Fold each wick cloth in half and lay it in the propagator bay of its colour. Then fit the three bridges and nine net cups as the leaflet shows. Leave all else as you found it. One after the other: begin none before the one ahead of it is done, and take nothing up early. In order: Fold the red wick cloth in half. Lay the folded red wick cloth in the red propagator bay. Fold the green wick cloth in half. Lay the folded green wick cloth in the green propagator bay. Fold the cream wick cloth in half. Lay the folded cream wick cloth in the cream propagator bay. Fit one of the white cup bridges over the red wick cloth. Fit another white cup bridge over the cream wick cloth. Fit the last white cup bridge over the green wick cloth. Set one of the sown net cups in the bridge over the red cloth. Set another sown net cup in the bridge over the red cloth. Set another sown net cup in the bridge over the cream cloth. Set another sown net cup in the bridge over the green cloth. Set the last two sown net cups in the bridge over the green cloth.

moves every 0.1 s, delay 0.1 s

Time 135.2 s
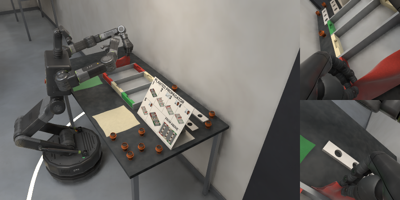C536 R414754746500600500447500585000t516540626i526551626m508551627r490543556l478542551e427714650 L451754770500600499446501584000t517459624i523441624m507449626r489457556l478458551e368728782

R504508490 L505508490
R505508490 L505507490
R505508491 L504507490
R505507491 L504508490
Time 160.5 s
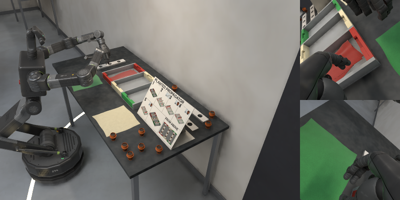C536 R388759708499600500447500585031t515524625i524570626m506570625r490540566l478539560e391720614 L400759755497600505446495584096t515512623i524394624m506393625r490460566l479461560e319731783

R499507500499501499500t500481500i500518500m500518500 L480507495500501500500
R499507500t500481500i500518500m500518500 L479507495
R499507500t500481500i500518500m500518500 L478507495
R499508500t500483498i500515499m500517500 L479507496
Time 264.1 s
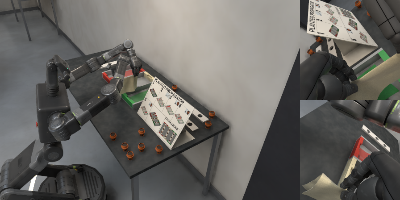C536 R440740641500600501447500585000t515533625i524545624m505547625r490543556l478542551e443707548 L472740660500600501447499585000t517454624i524438625m506445625r490457556l478458551e395722664

B514538501
B517545501
R499499500 B519551500
B520555500
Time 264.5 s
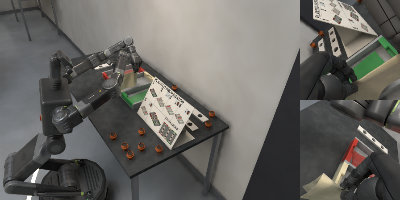C536 R439740658500600500447500584000t515533625i524545624m505547625r490543556l478542551e443707565 L472741678500600500447500585000t517454624i524438625m506445625r490457556l478458551e395722681

B521557501
B521558501
B521556500
B520553500
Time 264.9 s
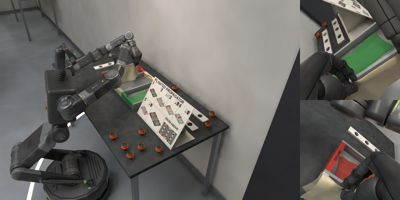C536 R439740685500600500446500584000t515533625i524545624m505547625r490543556l478542551e442707591 L471741705500600500447500585000t517454624i524437625m506445625r490457556l478458551e394722707

B518549501
B515542501
B512534500
B509525500
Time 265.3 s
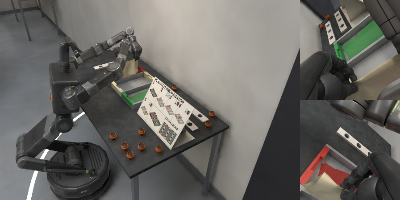C536 R438741708500600500446500584000t515533625i524545624m505547625r490543556l478542551e443707613 L471741728500600500446500584000t517454624i524437625m506445625r490457556l478458551e394722730

B506515500
hold
hold
hold
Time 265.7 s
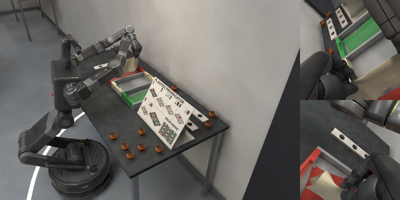C536 R438740716500600500446500584000t515533625i524545624m505547625r490543556l478542551e443707621 L471741736500600500446500584000t517454624i524438625m506445625r490457556l478458551e394722738

hold
hold
hold
hold
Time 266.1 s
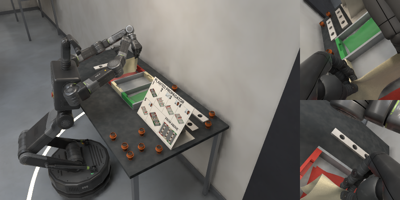C536 R438740715500600500446500584000t515533625i524545624m505547625r490543556l478542551e442707622 L471740735500600500447500584000t517454624i524438625m506445625r490457556l478458551e394722738

hold
hold
hold
hold
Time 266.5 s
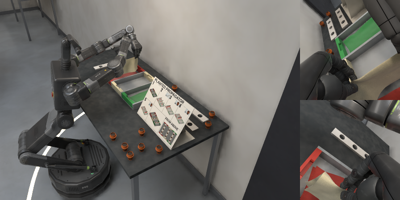C536 R438740715500600500446500584000t515533625i524545624m505547625r490543556l478542551e442707621 L471740735500600500446500584000t517454624i524438625m506445625r490457556l478458551e394722738

hold
hold
hold
hold
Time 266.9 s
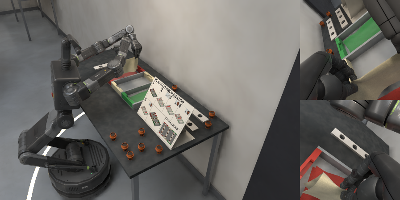C536 R438740716500600500446500584000t515533625i524545624m505547625r490543556l478542551e442707622 L471740735500600500446500584000t517454624i524438625m506445625r490457556l478458551e394722738

hold
hold
hold
hold
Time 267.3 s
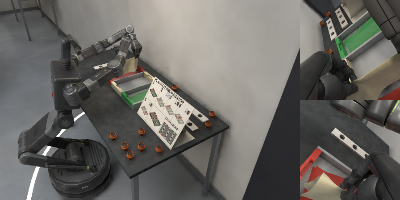C536 R438740716500600500446500584000t515533625i524545624m505547625r490543556l478542551e442707622 L471740735500600500446500584000t517454624i524438625m506445625r490457556l478458551e394722738

hold
hold
hold
hold
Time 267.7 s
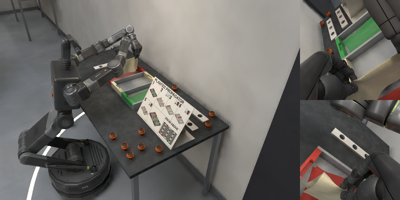C536 R438740716500600500446500584000t515533625i524545624m505547625r490543556l478542551e442707622 L471740735500600500446500584000t517454624i524438625m506445625r490457556l478458551e394722738

hold
hold
hold
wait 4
R499501499 L499501499
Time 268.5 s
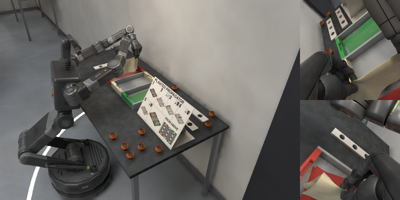C536 R438740716500600500446500584000t515533625i524545624m505547625r490543556l478542551e442707622 L471740735500600500446500584000t517454624i524438625m506445625r490457556l478458551e394722738

R500504500 L499503499
R500507500 L499506500
R500509500 L499508500
R500511500 L500511499
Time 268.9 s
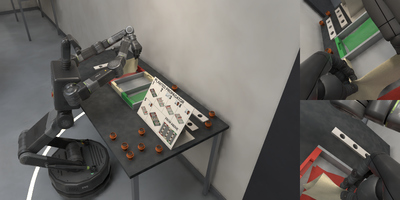C536 R438742716500600500446500584000t515533625i524545624m505547625r490543556l478542551e442708622 L471742735500600500446500584000t517454624i524438625m506445625r490457556l478458551e393723738

R500512499499500499500 L500512498
R500512498 L500512497501500500500
R500512497499500498500 L500512497
R500512496 L501512496501500501500
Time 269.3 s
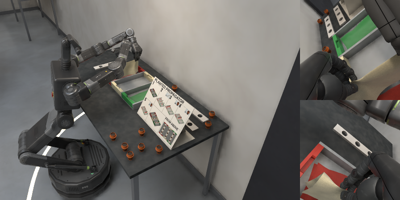C536 R439748716501600499446501584000t515533625i524545624m505547625r490543556l478542551e443711622 L471748735500600501446499584000t517454624i524438625m506445625r490457556l478458551e392727739

R501512495499501499500 L501511496501500501500
R502511494498501499500 L502511494
R503509493498500498500 L503509492502500500500
R503508491498500497500 L504508490502500501500
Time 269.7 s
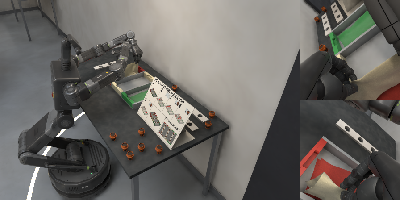C536 R440753715503600497447504585000t515533625i524545624m505547625r490543556l478542551e444713621 L472753734499600502446498584000t517454624i524438625m506445625r490457556l478458551e392729739

R504508490498500497500 L505507489
R505507489498500498500 L505507489501500501500
R505507490498500498500e503500496 L505507490502500501500
R505507490498500498500e503499496 L505507489
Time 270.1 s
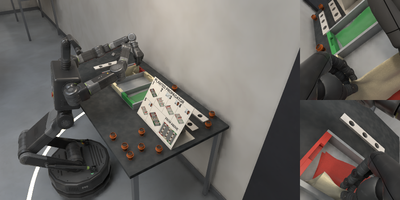C536 R442756711506600494447508584000t515533625i524545624m505547625r490543556l478542551e446714619 L474756730497600504447495584000t517454624i524438625m506445625r490457556l478458551e394731738

R504507490498500498500e503500496 L505507489502500501500
R505506489498500498500e503500496 L505507489
R505507489498500498500 L505507489502500501500
R505507490498500497500 L505507489
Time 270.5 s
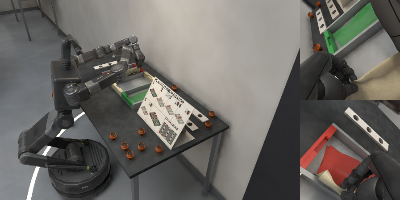C536 R444759708509599491447512584000t515533625i524545624m505547625r490543556l478542551e448713616 L476759727496600506447493584000t517454624i524438625m506445625r490457556l478458551e396732736

R504508490497500497500 L505507489502500501500
R505507490 L506507489
R505507489498501498500 L506506489502500501500
R505507489498501498500 L505507489
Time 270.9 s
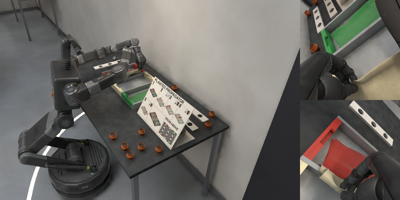C536 R446763704512599488448516584000t515533625i524545624m505547625r490543556l478542551e449713614 L479763723495600508447490584000t517454624i524438625m506445625r490457556l478458551e398733734

R505506489498500498500 L505506489502500500500
R505506489498500498500 L505506489502500500500
R505507489498500497500 L506506489502500501500
R505507490498500497500 L506506489
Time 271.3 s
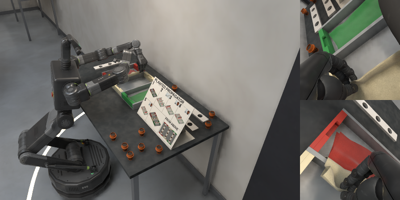C536 R449766700515598485449520583000t515533625i524545624m505547625r490543556l478542551e451714612 L481766719494599511447488584000t517454624i524438625m506445625r490457556l478458551e400734732

R505507489498500498500 L506506489501500501500
R505506489498500498500e504507496 L505506489502500501500
R505506489497500498500e503508496 L505506488
R505506490498500498500e503507497 L505506489502500501500
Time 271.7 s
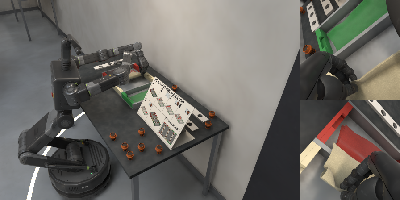C536 R451769696518597483449524583000t515533625i524545624m505547625r490543556l478542551e452715609 L484769715492599513447485584000t517454624i524438625m506445625r490457556l478458551e403735729

R505506490498500497500 L505506489
R505507489498500497500 L506507489502500501500
R505506489498500498500 L506506489
R505506489498501498500 L506506488
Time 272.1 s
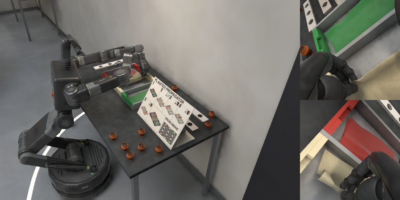C536 R454772693522596480450529582000t515533625i524545624m505547625r490543556l478542551e454716607 L486772712490598515447482583000t517454624i524438625m506445625r490457556l478458551e405735725

R506506489 L505506489501500500500
R505506489499500498500 L505507489502500501500
R505506489498500499500 L505506489
R505506490498500499500 L505505489
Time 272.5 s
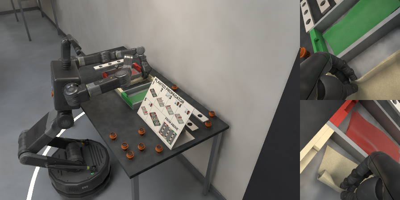C536 R456775689523595478451531582000t515533625i524545624m505547626r490543556l478542551e455717604 L489775708490598516448481583000t518454624i524437625m506445625r490457556l478458551e408736722

R505505491499500499500 L504505490501500500500
R503504492499500498500 L503504492
R502503494 L503503493501500500500
R501501496
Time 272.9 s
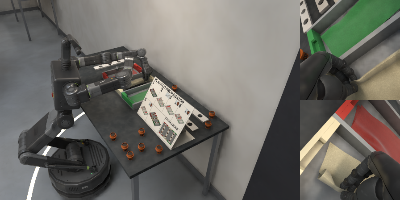C536 R458777686525594475452534581000t515533625i524545624m505547626r490543556l478542551e456718602 L490777704489598517448480583000t518454624i524438625m506445625r490457556l478458551e410736719

hold
hold
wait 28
R500499498 L499499498499500500500
R500500497
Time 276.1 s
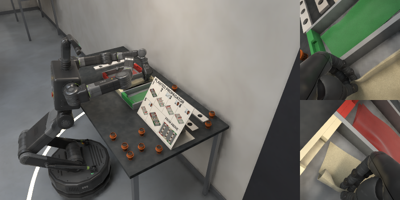C536 R458778685525594475452534581000t515533625i524545624m505547626r490543556l478542551e456718602 L491777704489598518448479583000t518454624i524438625m506445625r490457556l478458551e410736718

R500501497 L500500497498500499500
R501502496 L501500497498500498500
R501502496 L501500497497500498500
R502502495 L500500497497500498500
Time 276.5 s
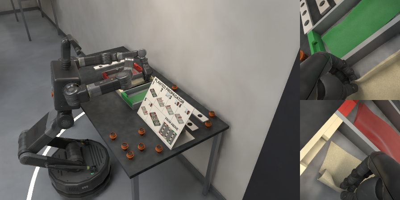C536 R459778684525594475452534581000t515533625i524545624m505547626r490543556l478542551e457718601 L491778703490598515447482583000t518454624i524438625m506445625r490457556l478458551e410737718

R501502495 L500500496497500498500
R501502495 L501500496497500498500e499500502
R501502496 L501500496496500498500e499501501
R502503496 L501500497497500498500
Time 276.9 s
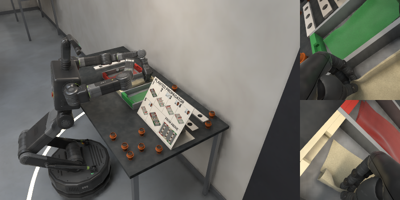C536 R460779683525594475452534581000t515533625i524545624m505547626r490543556l478542551e457719600 L492778702493599511447487584000t518454624i524438625m506445625r490457556l478458551e409738719

R502502495 L501500496497500498500
R501503495 L500501496497500498500
R501502495 L500501496497500498500
R501502496e500498498 L500500497497500498500
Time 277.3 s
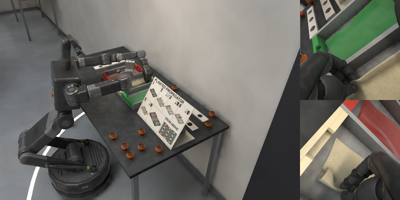C536 R461781681525594475452534581000t515533625i524545624m505547626r490543556l478542551e458720598 L493779701495600507447492584000t518454624i524438625m506446625r490457556l478458551e409740720

R501501496e500498499 L500499497498500498500
L500499498498500499500
hold
hold
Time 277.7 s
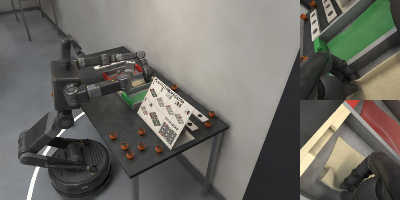C536 R461782680525594475452534581000t515533625i524545624m505547626r490543556l478542551e458719598 L493779700498600503447496585000t518454624i524437625m506446625r490457556l478458551e408741720

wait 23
Rt501514496i498497499m500495497 Lt498491497
Rt501510497i499502500m501500498r500499502l500499501 Lt498497498i499503499m500502498r500501502l500501501
Rt500503499i501511502m501510500r500498506l501498505 Lt497508500i500501500m500496500r500502506l501502506
Rt500498500i501515501m500515500r500499506 Lt497514500m500492500r500501506l500501506
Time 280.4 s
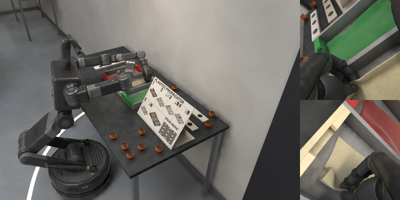C536 R461782680525594475452534581000t515533625i523547625m506547625r490543556l478542551e458719598 L493780700497600503447496585000t518454624i524437625m506445625r490457556l478459551e408741720

Rt500496500i500515500m500514500r500499504l500499504 Lt497515500m500492501r500501504l501501504
Ri500509500r500500502 Lt499510500i500499500r500500502l500500502
Rt500498500i500503500m500503500r500500502l500500502 Lt500504500r500500502l500500502
Rr500500502 Lr500500502l500500502
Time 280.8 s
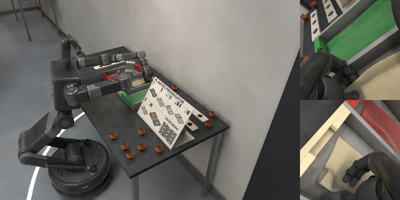C536 R461782680525594475452534581016t515531624i524563625m506562625r490541562l478540556e458719598 L493780700497600503447496585015t515468624i524438625m506438625r490459562l478460557e408741720

Ri500499500m500499500r500500502 Lr500500502
Rr500500502l500500501
Rl500500501 Lr500501501l501500501
Rr500499501 Lr500501501
Rr500499501 Ll501501501
Rl501499501 Lr500500501
Lr500500501
hold
L499498499
R500497498 L499497498
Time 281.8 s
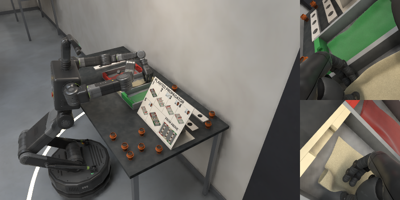C536 R461782680525594475452534581016t515531624i524562625m506562625r490540566l479539560e458719598 L493780700497600503447496585017t515469624i524437625m506437625r490460566l479461560e408741720

R500495498 L500495498
R500493498 L500494497
R500493497 L500493497
R501492497 L500493497
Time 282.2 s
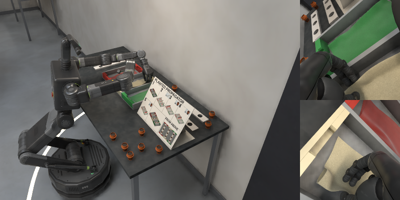C536 R461780680525594475452534581016t515531624i524562625m506562625r490540566l479539560e458719597 L494778699497600503447496585017t515469624i524437625m506437625r490460566l479461560e409740720

R501492497 L500492497
R500491497 L500492496
R500491497 L500491496
R500490496 L500491497500500499500
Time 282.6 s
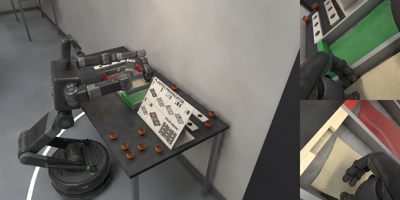C536 R462777679525594475452534581016t515531624i524562625m506562625r490540566l479539560e458718596 L494776698497600503447496585017t515469624i524437625m506437625r490460566l479461560e409739719

R500489495 L500490497
R499487495 L500489497499499499500
R498486495 L500488497
R498485494 L500488498499500499500
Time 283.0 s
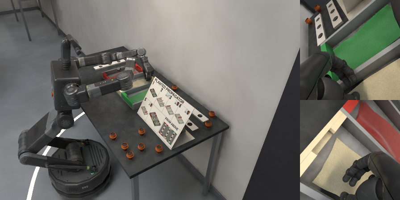C536 R462773678525594475452534581016t515531624i524562625m506562625r490540566l479539560e458716595 L495772697499600502446498584017t515469624i524437625m506437625r490460566l479461560e410737719

R498484493501500501500 L499487498499500498500
R498484492502500502500 L498486498
R496483491504500504500 L496485500
R494482490507500507500e505501480 L494483500
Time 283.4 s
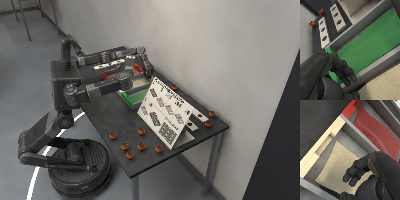C536 R461768675524594477452532582016t515531624i524562625m506562625r490540566l479539560e459713592 L495767697500600501446500584017t515469624i524437625m506437625r490460566l479461560e409736720

R494482489509499510500e505502476 L492482501
R493482488510499511500e505505475 L491481502
R493482488510499511500e505509476 L492481503
R493483489509500510500 L492483502
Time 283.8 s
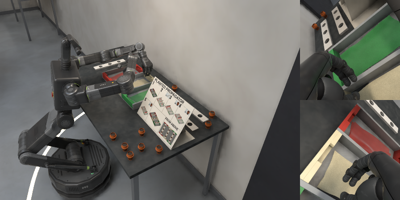C536 R459761672512599489448515584016t515531624i524562625m506562625r490540566l479539560e461714583 L492761698500600501446499584017t515469624i524437625m506437625r490460566l479461560e408734722

R495486491508500508500 L493486502
R496488493506500506500 L494488502
R496492495504500504500 L496492501
hold
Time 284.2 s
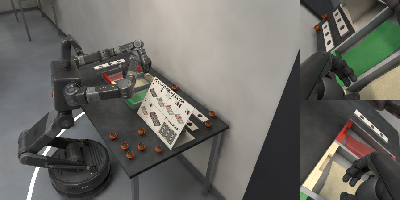C536 R456756669501600499447501585016t515531624i524562625m506562625r490540566l479539560e462717575 L490756699500600501446500584017t515469624i524437625m506437625r490460566l479461560e407732724

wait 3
R499499499
hold
R499500500
hold
hold
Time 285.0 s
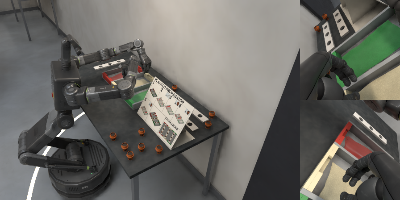C536 R456755669500600500447500585016t515531624i524562625m506562625r490540566l479539560e462718574 L490755699500600501446500584017t515469624i524437625m506437625r490460566l479461560e407732724

hold
L495498503t500504500i500496500m500496500
L491498507t500509500i500491500m500491500
L486498512t500514500i500486500m500486500e489501513
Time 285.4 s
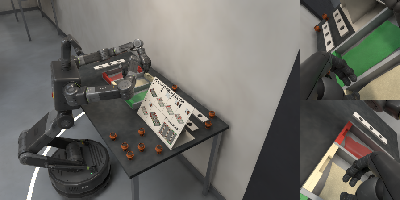C536 R456756669500600500447500585016t515531624i524562625m506562625r490540566l479539560e462718574 L489755700500600501446499584020t515471624i524436625m506435625r490460566l479461560e406732724

L483497516t500517500i500483500m500483500
L480497518t500518500i500482500m500482500
L479497519t500517500i500484500m500484500
L479497520
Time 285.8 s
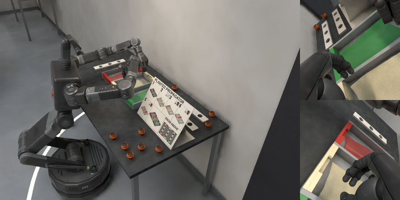C536 R456756669500600500447500585016t515531624i524562625m506562625r490540566l479539560e462718574 L482755706500600501446500584060t515490625i524415625m506415626r490460566l479461560e401733731

L479497520
L479497520
L479497520
L479497520
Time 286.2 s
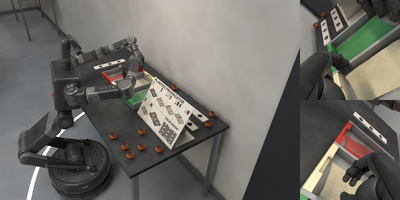C536 R456756669500600500447500585016t515531624i524562625m506562625r490540566l479539560e462718574 L475754715501600501446500584076t515499624i524408625m506408626r490460566l479461560e394735737

L479497520
L479497520
L479498520e482500512
L479499520e482500512
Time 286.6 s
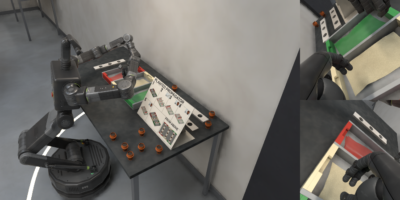C536 R456756669500600500447500585016t515531624i524562625m506562625r490540566l479539560e462718574 L467753723501600501446500584076t515499624i524408625m506408626r490460566l479461560e387736742

L479500520e483500511
L480500520
R499498499 L480500520
L480500520499500500500
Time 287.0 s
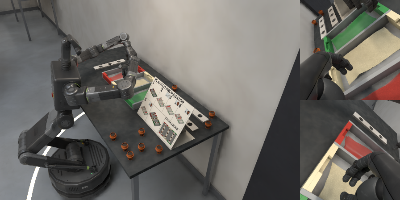C536 R456756669500600500447500585016t515531624i524562625m506562625r490540566l479539560e462718574 L459754732500600501446500584076t515499624i524408625m506408626r490460566l479461560e379736747

L479501520
L480501520
L480501520
L480501520
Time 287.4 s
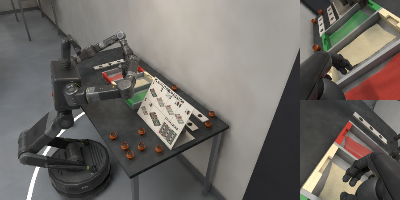C536 R456756669500600500447500585016t515531624i524562625m506562625r490540566l479539560e462718574 L451755740501600500446501584076t515499624i524408625m506408626r490460566l479461560e372737750

L479501520
L479501520
L480501520
L480501520
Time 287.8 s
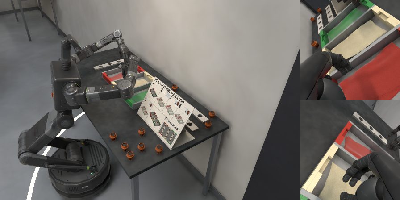C536 R456756669500600500447500585016t515531624i524562625m506562625r490540566l479539560e462718574 L443756749501600500446501584076t515499624i524408625m506408626r490460566l479461560e366738753

L480501519
L481501519e487496504
L482501517
L486500514500501500500
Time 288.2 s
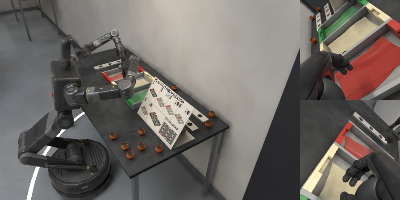C536 R456756669500600500447500585016t515531624i524562625m506562625r490540566l479539560e462718574 L435757757501600500446501584076t515499624i524408625m506408626r490460566l479461560e360737755

L489500510
L494499505
hold
hold
